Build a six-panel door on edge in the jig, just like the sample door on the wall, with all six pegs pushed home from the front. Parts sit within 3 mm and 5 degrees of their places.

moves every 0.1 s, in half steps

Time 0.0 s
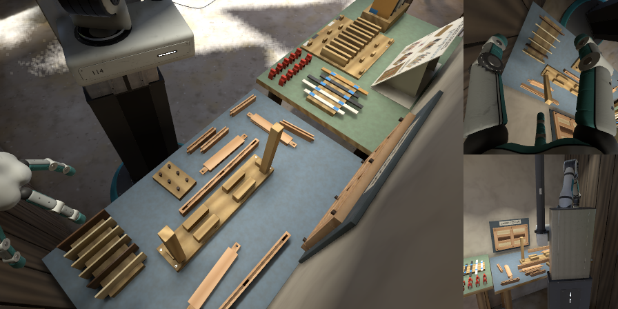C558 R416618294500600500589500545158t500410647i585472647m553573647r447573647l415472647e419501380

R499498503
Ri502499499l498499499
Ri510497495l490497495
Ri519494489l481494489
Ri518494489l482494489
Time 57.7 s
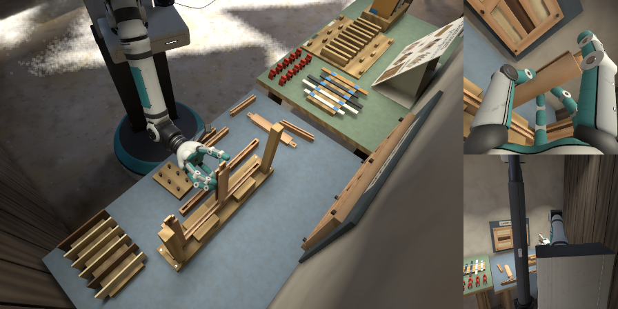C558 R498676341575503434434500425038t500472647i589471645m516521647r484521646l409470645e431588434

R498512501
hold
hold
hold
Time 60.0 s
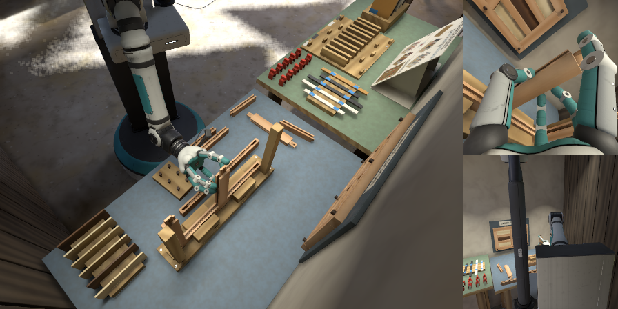C558 R499681341575503434434501425041t500470648i589471645m516523647r485523647l408470644e432593432

R490498507t500500499m502500500r498500500l501500500
R483498514t500500499m501501500r498500500l501500500
R472496526t500496499i502499499m504504499r496504499l499500499
R467492537500498500500t500492499i511496494m506508499r493507499l489496493
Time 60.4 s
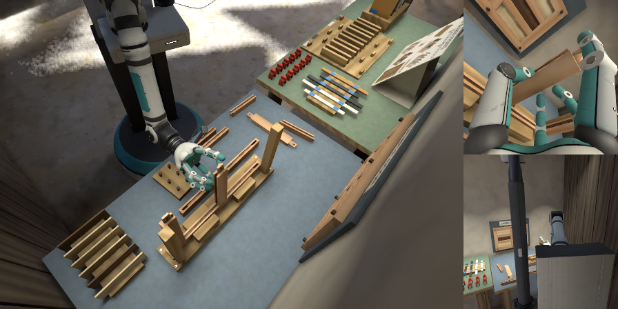C558 R496682344575503434434501425045t500468647i590471645m518524647r482524647l409470645e431591432

R475484546502492496500t500490500i516495491m506509500r493509500l487496492
R492478553507484493500t500490500i513496492m506509500r493509500l487496492
R523468559514474488500t500493500i512496491m505507500r495507500l488496491
R550460563517464486500i509497493l491497492
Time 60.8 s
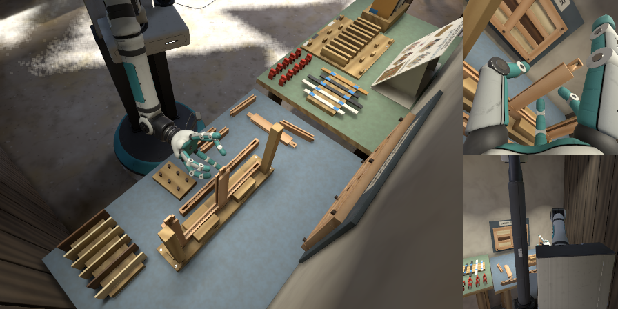C558 R496676357584502445445510417071t500456647i607465634m526535646r474535646l392465633e428585435

R563456569521458488500i507498494l495498495
R565454575525456491500m500501500r500501500l496499496
R560456582527454494500i502499498l498499498
R556458587529452497500
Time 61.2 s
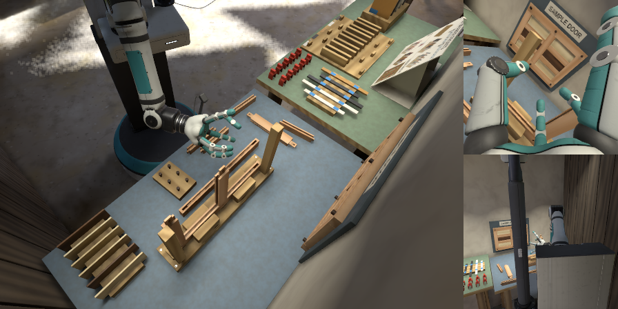C558 R509669371595504470470527408074t500455646i612464630m526536646r473536646l392465633e429580440

R552458588531450503500
R548456586532448508500l496499496
R545452581533448514500
R543452575533450521500
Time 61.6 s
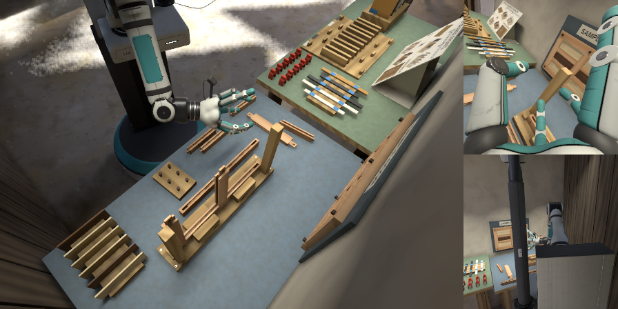C558 R521659392598513512504551414074t500455646i613463629m526536646r474536646l392465633e430575445

R537456566530452530500
R533470560528456539500
R533496553526462545500l494498494
R535524549522470550500
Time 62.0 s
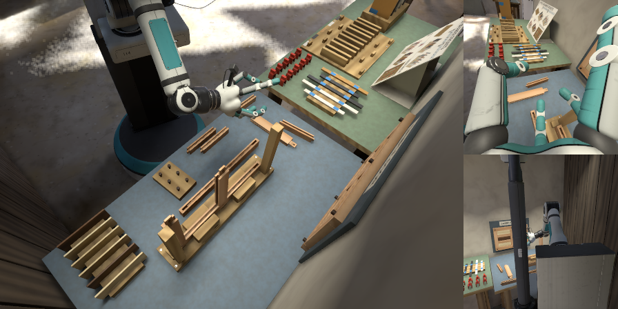C558 R528657406583534545510570429074t500455646i613463629m526536646r474536646l391464633e434574449

R542552544514476553500l496499496
R546572544509480557500l496499496
R548586543503484558500
R547590538497490560500l496499496
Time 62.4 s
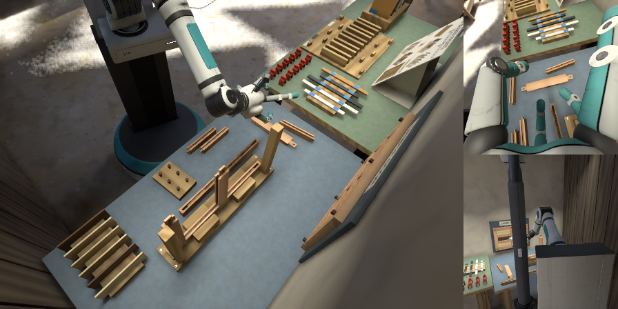C558 R536671414559557557492574434074t500455646i613463629m526536646r474536646l390464632e446582448

R547590531488496561500
R549590527481500561500
R553588522474506558500
R557584517466512554500
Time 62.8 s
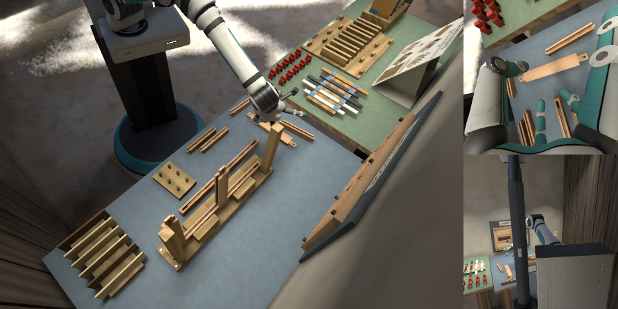C558 R548694419523586546459551425074t500455646i613463629m526536646r474536646l390465632e462595450

R565576514458516545500
R570568511451518538500
R569552509451520528500
R564538510456518517500
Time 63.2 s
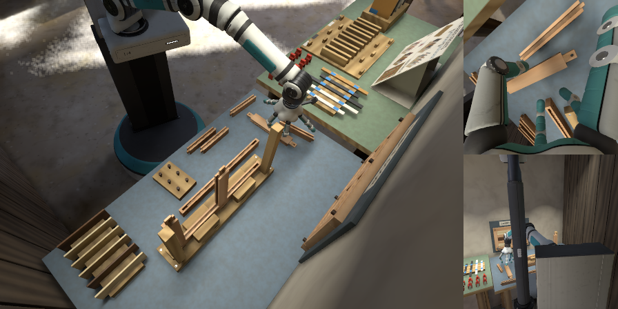C558 R563708420502599514440512421074t500455646i613463629m526536646r474536646l390465632e476610459

R546522508467514508500
R529512504478510503500
R513500501
hold
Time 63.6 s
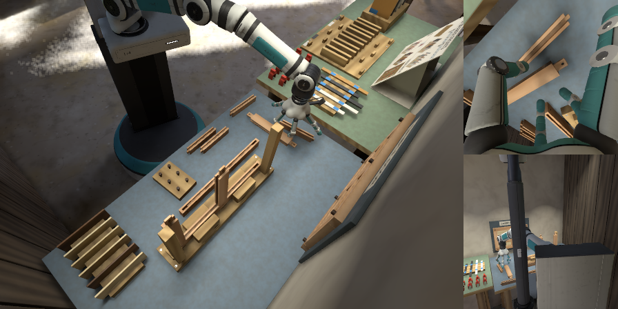C558 R569711421500600501435500424074t500455646i613463629m526536646r474536646l390465632e481617464

R497496502499500498500
R497498502
hold
hold
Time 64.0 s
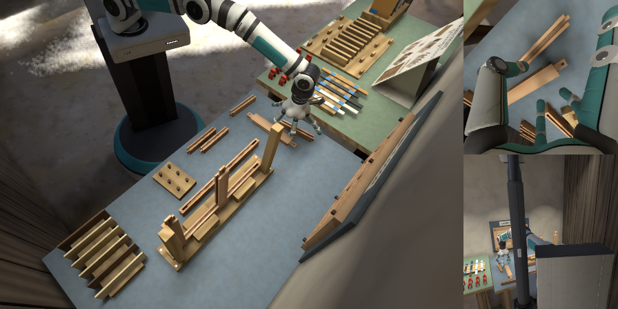C558 R569711421500600500435500424074t500455646i613463629m526536646r474536646l390465632e481616464

R491514494t500503500m498498500r502497500l497499497
R484530487t500507500m496495500r504495500
R482546483t500510500m495492500r506492500
R485548488t500511500m494491500r507491500
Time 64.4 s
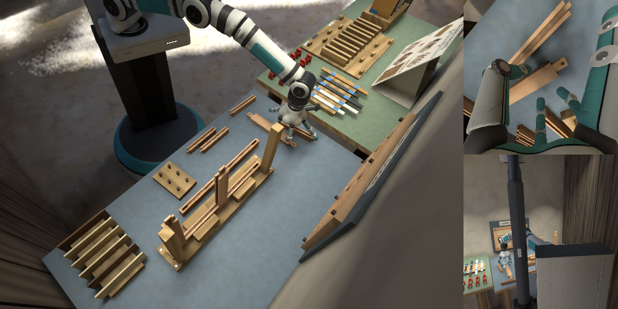C558 R566718418500600500435500424059t500463647i613463629m522531646r478531647l390465632e481618463

R488548493t500511500m493491500r507490500
R493538497t500511500m493491500r507490500
R494528499t500505500r504494500
R497518499t500505498i498501502m498497498r502496498l498499498
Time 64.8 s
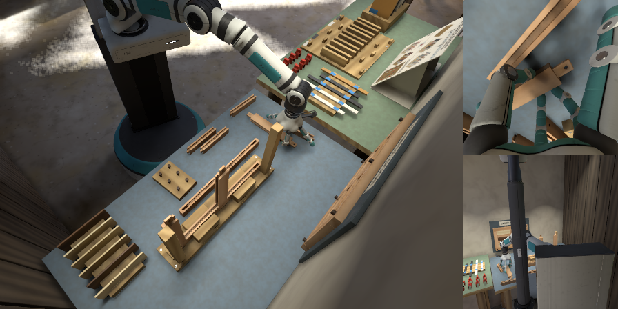C558 R565726417500600500435500424041t500471647i613463629m516524647r484524647l390465632e482623462

R498512501t500506496i496502504m500497498r501495497l499500499
Rt500511496i495502504m498494498r503492497l501500500
R497500502t500511496i496501504m498493498
Ri496501503m497492498r504491497l500499500
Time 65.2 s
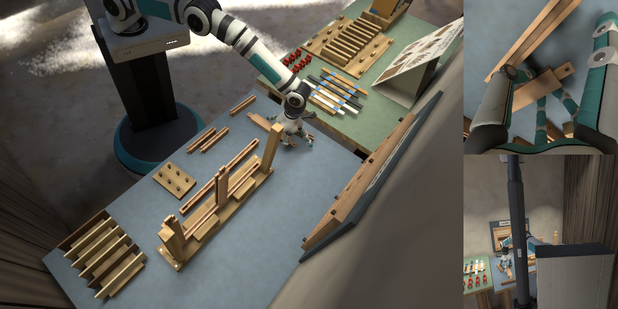C558 R565727417501600500435501424040t500473646i608465633m515524646r485523647l395466636e482624462

Rt500512496i495501504m497491497r504489496l499500499
Rt500513495i497501503m497490497
R496492501i496501503m497490496r503489495
R496482501498500501500t500514494i498501501m497490496r503488495l502501502
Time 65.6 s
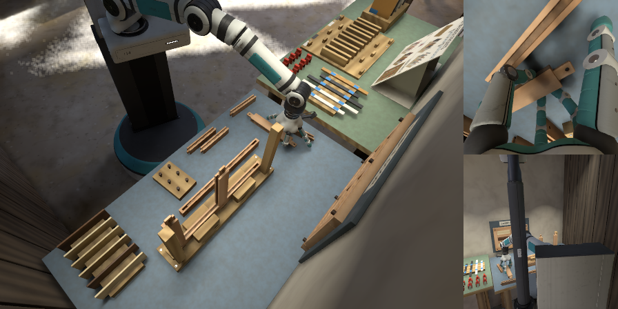C558 R565727417501600500435501424038t500472647i604466636m515523646r485522646l394466635e482624462

R496466501t500516493i499500500m497489496l504501503
R497452502t500517492i498501501m497489496r504487495
R498450501i497501502m497488495r504486494l501500501
R498458501t500518491i496501503m497487495l502500501
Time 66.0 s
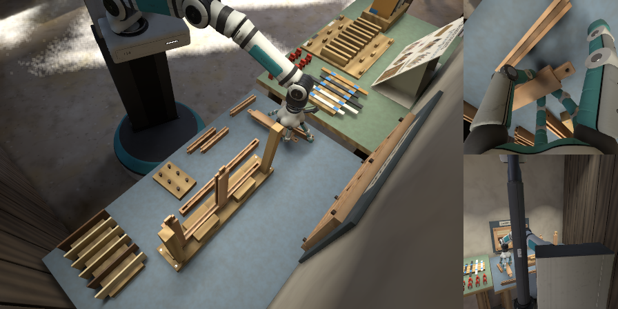C558 R565718417500600499435500424038t500472647i601467638m514522646r485522647l396466637e481618462

R498474501t500519490i497501502m496487494r505485493
Rt500520490i497501502m496486494r505484493l501500501
Rt500521489m496485493r505483492l502501502
Ri498501501m496484493r505482492
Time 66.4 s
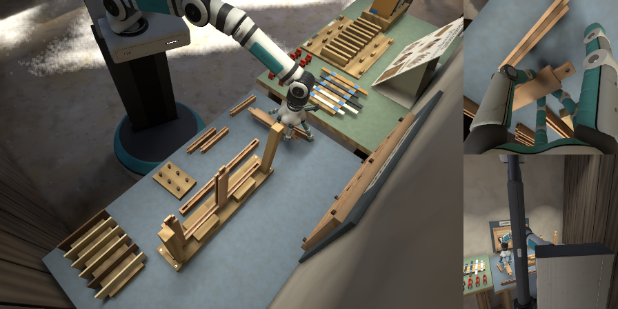C558 R565716417500600500435500424037t500473647i598468641m514522646r485522647l398467639e481617462

R497494499t500522488i497501501r505482491l499500500
R497486495496500498500t500523488i497501501m495483493r506481491
R497474488491502494500
R496456479484504487500t500524487i498501501m495482492r506480490l499500499
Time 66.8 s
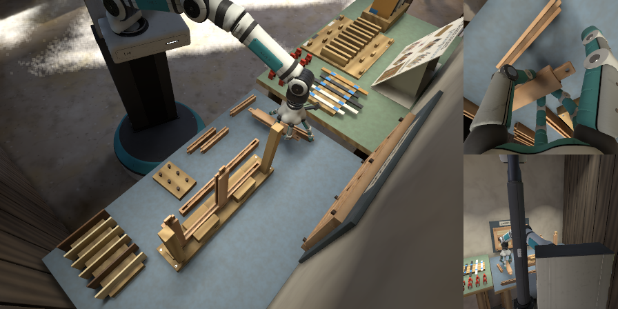C558 R565714416502600496435499424037t500473647i594469642m514522646r485522647l399467639e480613463

R490436471479506480500t500525486m495481491r506479489
R483416471475504473500t500526485i498501502m494480490r507478488
R476406475472502468500t500527485i498501502l499500499
R468402488473500467500t500527484i498501502m494479489r507477488
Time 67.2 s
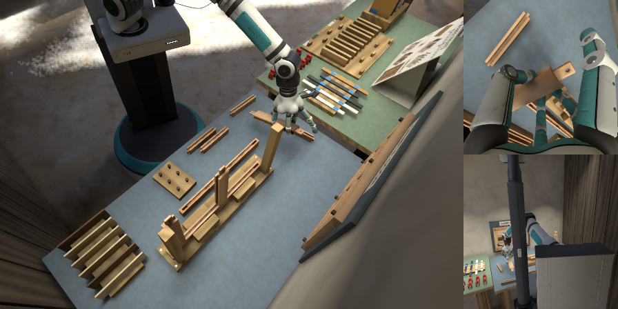C558 R563698409520595478432498427037t500473647i593470643m514522646r485522646l402468641e471591467

R463406498477498465500t500528484i497501501m494478489r507476487
R465420502480494463500
R467436498482492462500i498500501l497499498
R472452487483490461500
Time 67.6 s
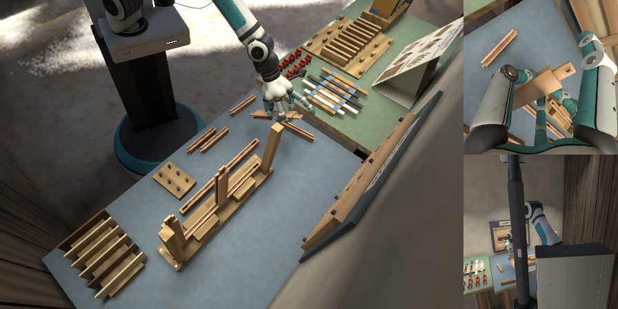C558 R556680408549580464436505424037t500473647i590471645m514522646r485522646l404469642e456572473

R476464475483492463500
R473466467480492463500
R466458463474492457500
R452446457470496455500m495478490r506476488
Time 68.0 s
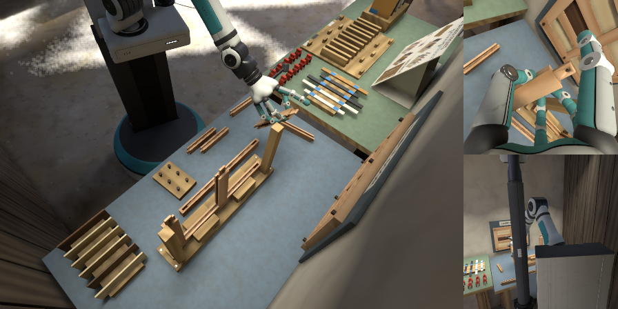C558 R551671401571555456443510419037t500473647i590471645m514522646r485522646l403469642e448567472

R439438456465500456500
R430436460465504458500
R423436465464506464500
R425446464467508469500m496478490
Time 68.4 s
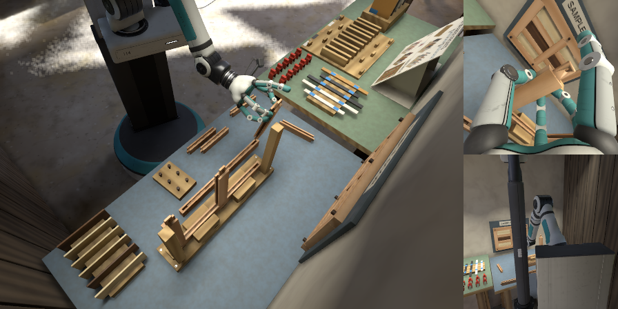C558 R536657392581521445443505418037t500473647i590471645m514522646r485522646l403468642e441564470

R433468458474508476500
R448494451483506485500
R468518445490504492500
R488528446495502496500m497478490r505476488
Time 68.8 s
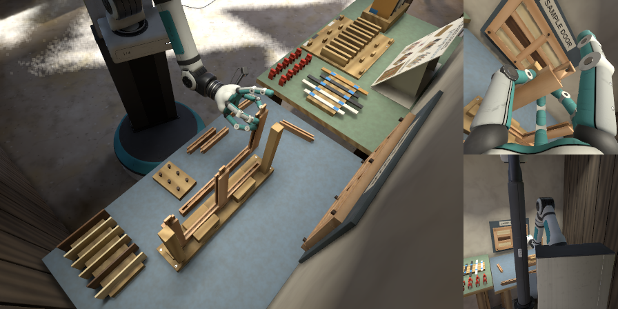C558 R527657381580507440440501420037t500473647i590471645m514522646r485522646l403468642e440567462

R504530459
R509524474
R507516486
R504508492
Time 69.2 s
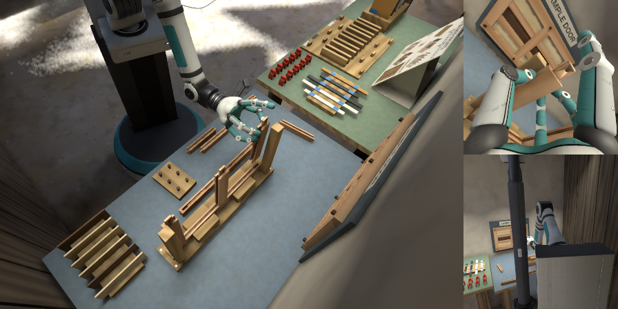C558 R529662376580506440440501420037t500473647i590471645m514522646r485522646l403468642e443573456

Rm498478490r504475488
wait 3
Rm499478490r503475488
R498498501499500498500
hold
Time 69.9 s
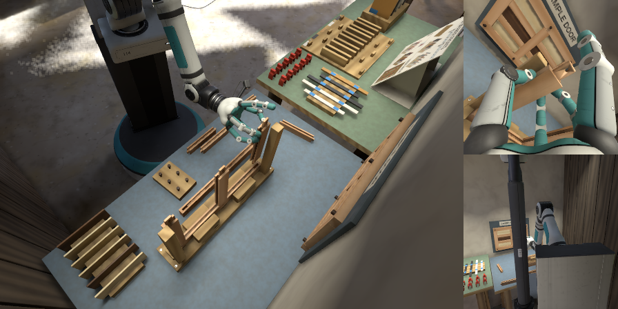C558 R530663375580506440440501420037t500473647i590471645m514522646r485522646l403468642e444574456

hold
R501500497499504498500m500478490
R504504495499506498500
R505510497
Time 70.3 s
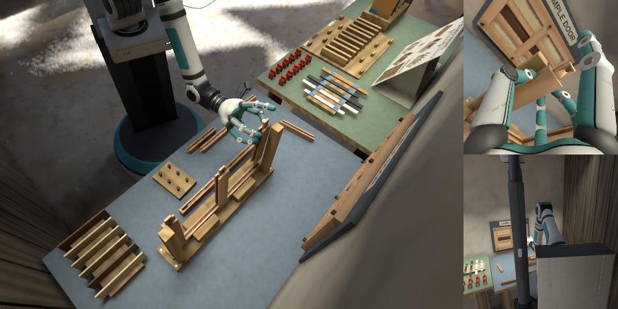C558 R530664375578505438438501422037t500473647i590471645m514522646r485521646l402468642e445575455

R502512499499502498500
R498512501t500528483m501478491r502475488
R499510503
R503510505
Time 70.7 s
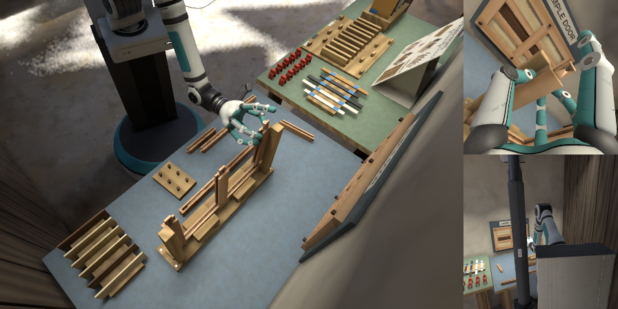C558 R531665375578503437437501422037t500473647i590471645m515521646r486521646l402468642e447577454

R506512508r500475489
R502514506
R498518501
R497522499
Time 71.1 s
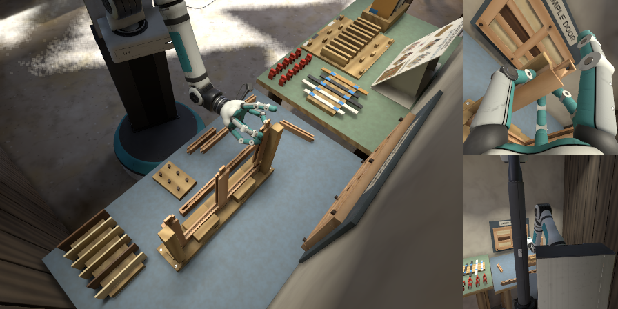C558 R532665375578502437437501422037t500472646i590471645m517521646r487521646l402468642e448577454

R497524499
R496522501t500528485m484482488r511481488
R496520501
hold
